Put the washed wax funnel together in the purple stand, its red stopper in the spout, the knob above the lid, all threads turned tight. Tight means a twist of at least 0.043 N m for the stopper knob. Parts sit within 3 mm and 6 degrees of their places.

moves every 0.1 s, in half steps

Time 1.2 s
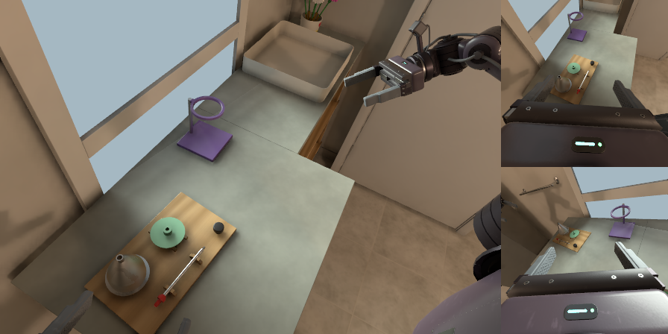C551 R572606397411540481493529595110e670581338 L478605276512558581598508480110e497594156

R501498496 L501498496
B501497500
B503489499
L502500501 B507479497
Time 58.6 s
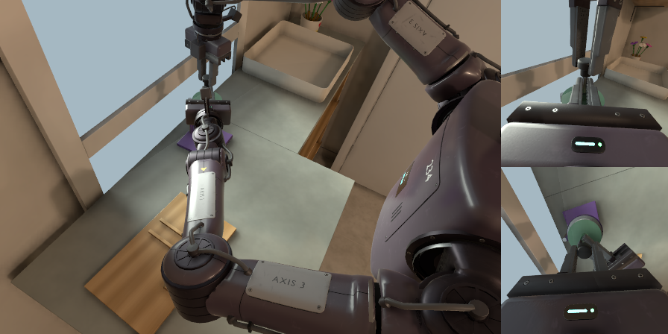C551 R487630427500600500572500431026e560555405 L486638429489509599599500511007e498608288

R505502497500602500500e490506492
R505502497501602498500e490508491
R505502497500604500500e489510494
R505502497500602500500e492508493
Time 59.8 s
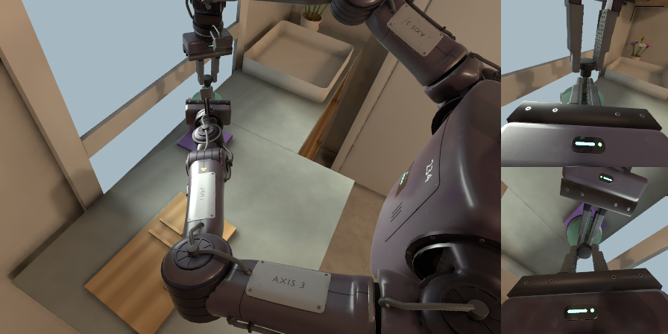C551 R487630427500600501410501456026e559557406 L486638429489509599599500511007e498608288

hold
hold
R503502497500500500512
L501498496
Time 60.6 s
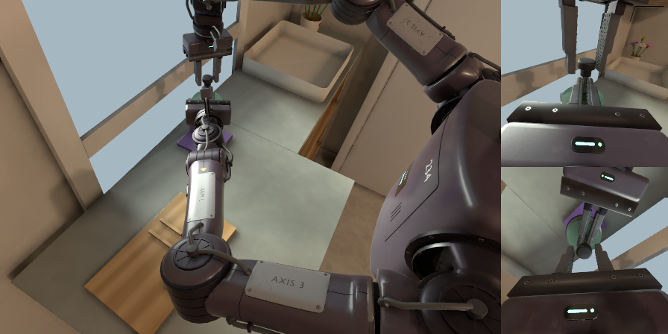C551 R487631427500600500413500450038e560557406 L486638429489509599599500511007e498608287

R506498496500416500500e496486486
R506498496500398500500
R504498495500396500500
R505500497500396500500
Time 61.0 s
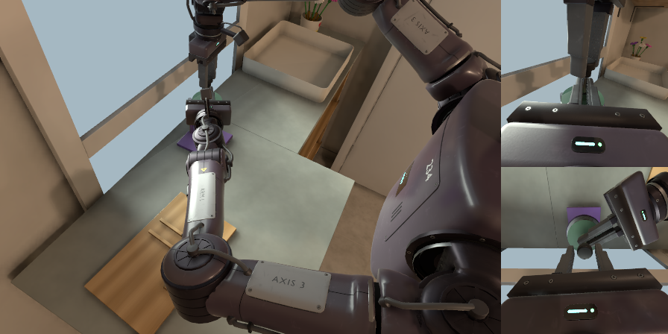C551 R487631427500600500471500404038e561553405 L486638429489509599599500511007e498608287

R503500497500396500500
R503500497500396500500e492502487
R503498497500396500500e490510491
R505498497500396500500e489512494
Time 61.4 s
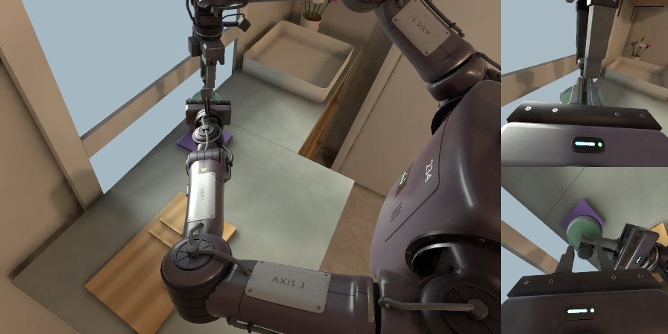C551 R487631427500600500548499412038e561551404 L486638429489509599599500511007e498608287

R505498497500396500500e491512495
R505500497500396500500e490510492
R503500497500396500500e490508491
R503498497500396500500e492508491
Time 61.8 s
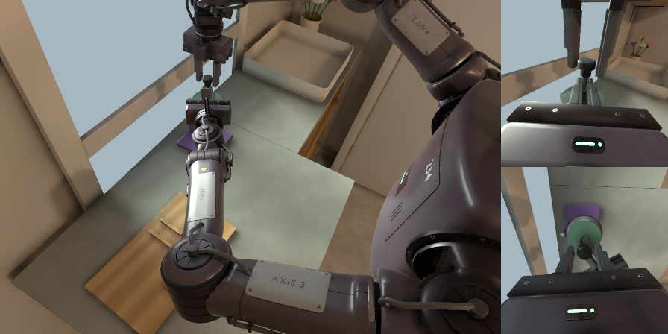C551 R487631427501600500596499472038e561551404 L486638429489509599599500511007e498608287

R503498497500396500500e492508491
R503498497500396500500e489510490
R503498497500396500500e492510493
R505500497500394500500e491510495
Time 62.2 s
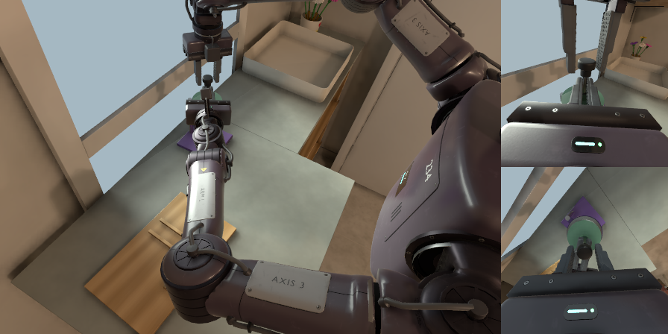C551 R487631427501600500592499540038e561551403 L486638429489509599599500511007e498608287

R505500497500394500500e493510496
R503500497500396500500e491512495
R503498497500396500500e491510495
R505498497500396500500e493508496
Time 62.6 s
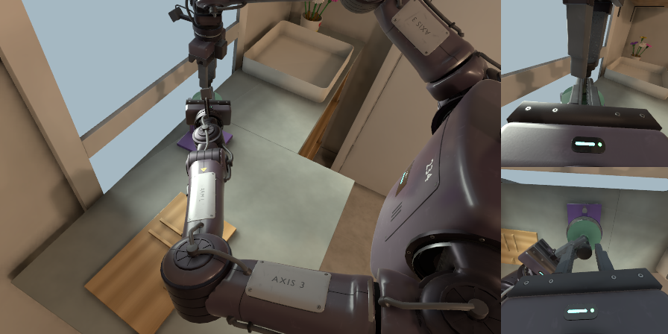C551 R487631427501600501526499596038e561551403 L486638429489509599599500511007e498608287

R505500497498396499500
R503498497498396499500e492506491
R503498497499396502500e490508497
R503500497499396502500e492512499
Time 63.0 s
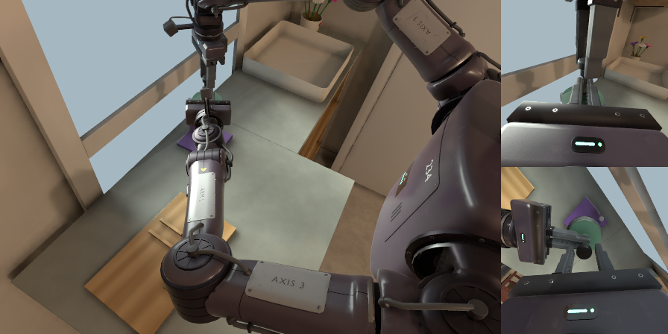C551 R487631427500600501459500591038e561550404 L486638429489509599599500511007e498608287

R505500497500402500500e491510495
R505500497500440500500
R503498497500478500500
hold
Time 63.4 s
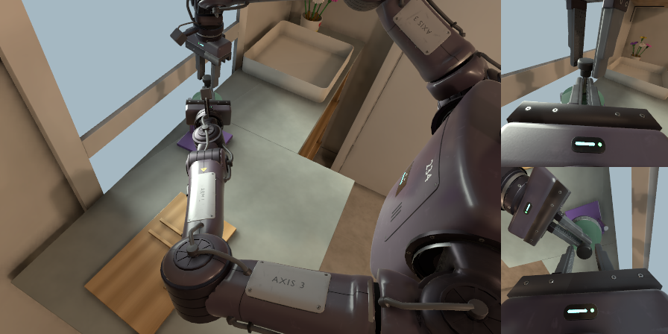C551 R487631427500600501422500562038e562550404 L486638429489509599599500511007e498608287

R503498497500500500486
hold
hold
hold
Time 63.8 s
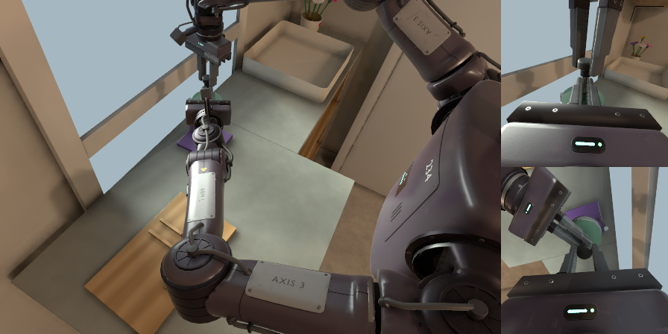C551 R487631427500600500422500562027e561550404 L486638429489509599599500511007e498608287

R504500499500508500500
R504500499500546500500
R503500499502586501496
R503500497502606501500
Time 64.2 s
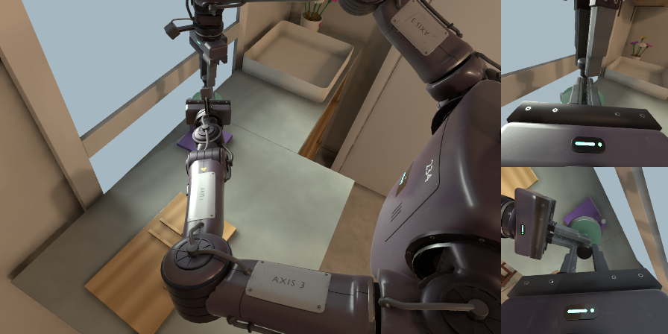C551 R487631427500600501455500589026e561552404 L486638429489509599599500511007e498608287

R505500497500608500500
R505500497500608500500e486516491
R505500497502608501500e489506490
R503500497502608501500e490506491
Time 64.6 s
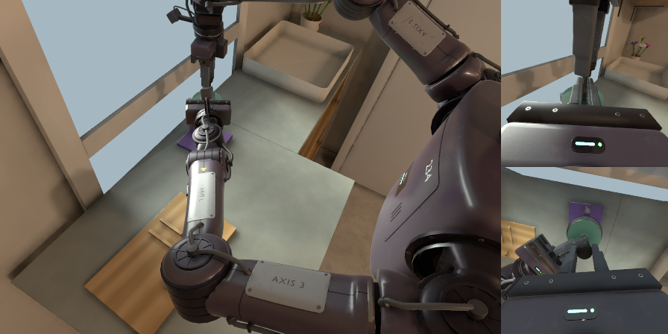C551 R487631427501600500535499594026e560554405 L486638429489509599599500511007e498608287

R505500497500608500500e489508490
R505500497500608500500e490508492
R503500497500608500500e489506490
R505500497501608498500e489508488
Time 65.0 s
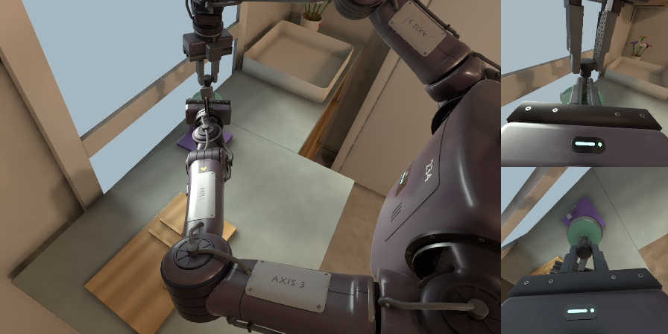C551 R487631427501600500592499539026e560554405 L486638429489509599599500511007e498608288

R505500497503608499500e490512492
R505500497502608501500e490512497
R505500497500608500500e492508493
R505500497500608500500e490510492
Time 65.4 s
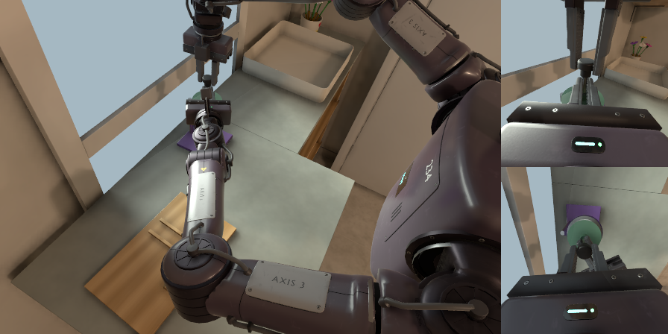C551 R487631427500600500591499459026e560555405 L486638429489509599599500511007e498608288

R503500497500608500500e490510492
R505500497500608500500e490506492
R505500497501608498500e492506491
R505500497500608500500e489510494
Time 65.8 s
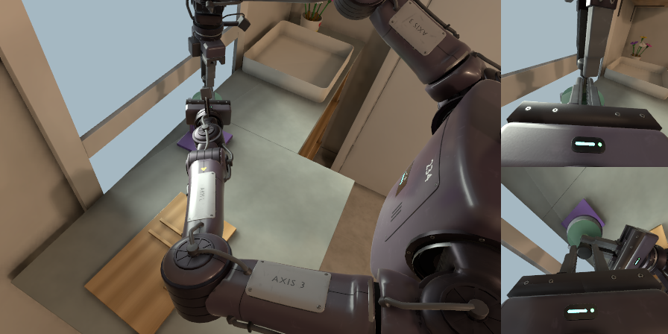C551 R487631427500600500533500405026e560554405 L486638429489509599599500511007e498608288

R505500497500608500500e491510495
R505500497500608500500e490508492
R505500497500608500500e488508492
R503500497500608500500e490510492
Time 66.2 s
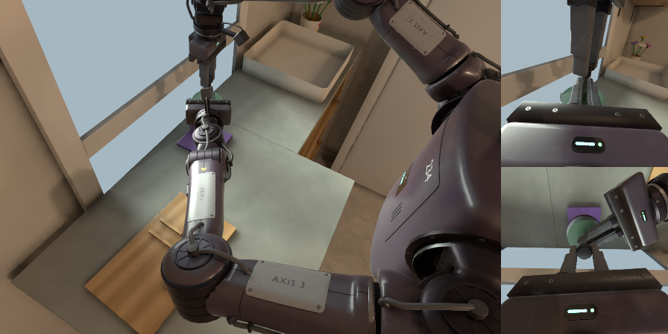C551 R487631427500600500453500412026e560555406 L486638429489509599599500511007e498608288

R503500497500608500500
R505500497500608500500
R505500497500602500500
R505500497500564500500
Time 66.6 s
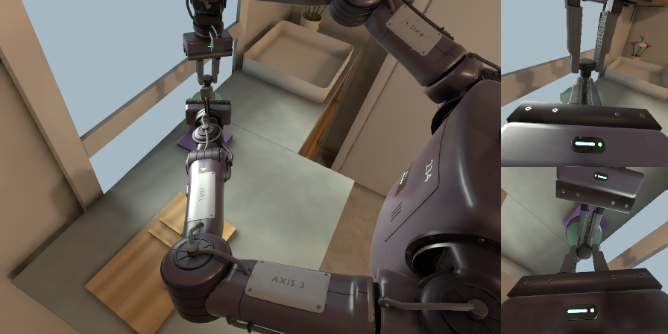C551 R487631427500600500405500468026e559558406 L486638429489509599599500511007e498608287

hold
hold
hold
R505500497500500500511
hold
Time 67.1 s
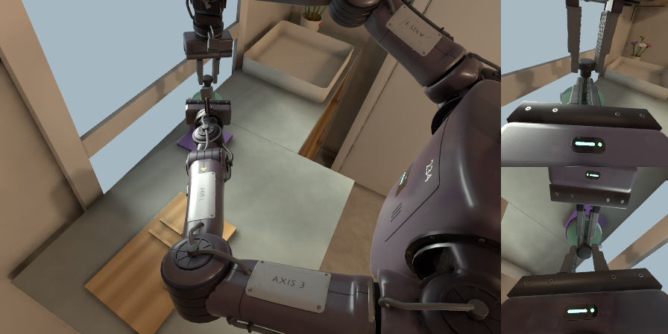C551 R487631427500600500404500471026e559558406 L486638429489509599599500511007e498608288

hold
hold
hold
hold
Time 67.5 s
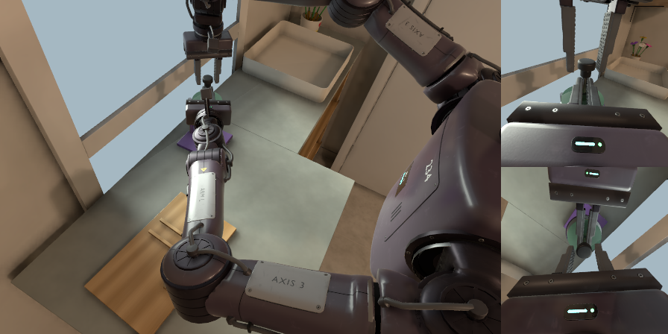C551 R487631427500600500404500471037e559558406 L487638429489509599599500511007e498608287

R506500496500476500500
R506500496500432500500
R504498495499404502500e499484489
R506498496499396502500
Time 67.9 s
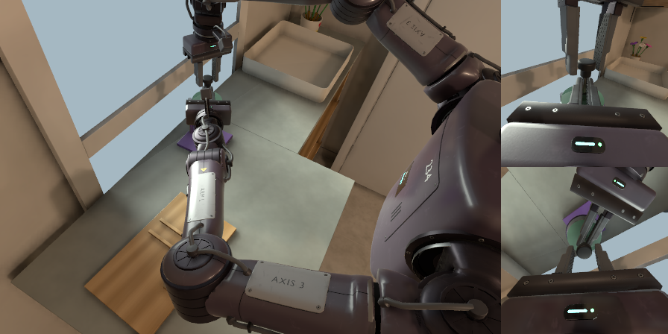C551 R486631427500600500425500434037e560556406 L486638429489509599599500511007e498608287

R507498498502394501500
R505500497500394500500
R503500497500394500500
R503498497500392500500
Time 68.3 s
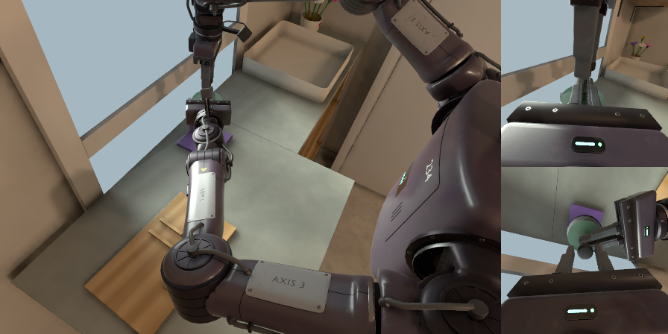C551 R487631427500600500496500400037e561551405 L487638429489509599599500511007e498608287

R504498495500392500500e491504489
R503498497500394500500e490512492
R505502497500396500500e489512494
R505500497500394500500e490510492
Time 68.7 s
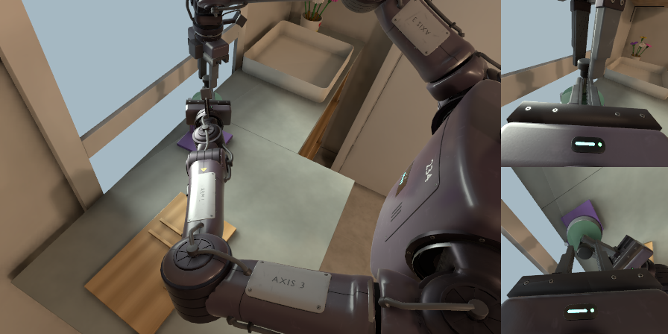C551 R487631427501600500562499422037e561551404 L486638429489509599599500511007e498608287

R505498497500392500500e490510492
R503498499499394502500e490510492
R503500497499394502500e489510494
R505498497500394500500e490510492
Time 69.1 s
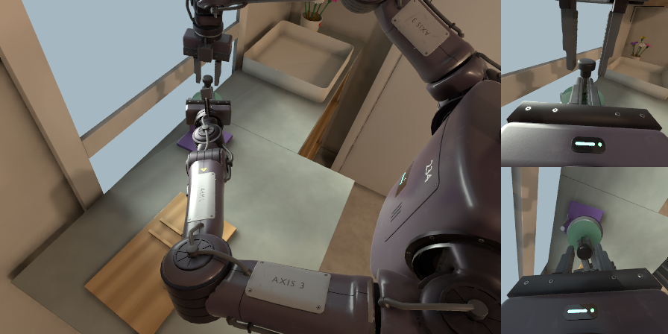C551 R487631427501600500600499501037e561551404 L487638429489509599599500511007e498608287

R505498497500394500500e490508492
R503500497500392500500e492510493
R503500497500392500500e492510493
R503498497500394500500e492510493
